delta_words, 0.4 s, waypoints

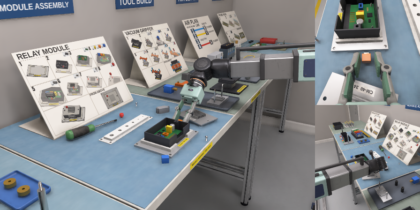R 79 424 937, -42 61 -67, -84 0 54, 28. Camera 446, 0 37 93, 100 1 0

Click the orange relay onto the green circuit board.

R right 0 tipaway 0 close 28
